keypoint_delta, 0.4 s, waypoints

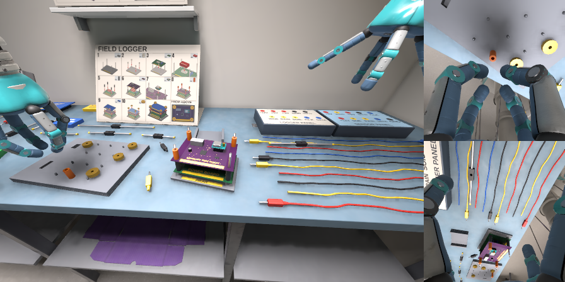R 303 60 304, -13 99 -1, -58 -9 -81, 116, tips 0 -65 123, 95 0 110, 0 65 123, -96 0 108. L -318 162 221, 0 100 0, 25 0 97, 24, tips 0 19 123, 19 0 123, 0 -19 123, -18 0 123. Base. Head 0 34. Camera 266, 0 56 83, 100 0 0

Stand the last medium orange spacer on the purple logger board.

R501500500496501497502501504t500500500i502500498m500500500r500500500 L498566499501501505499501496t500499500i500500501m500500499r500500500 B500500500
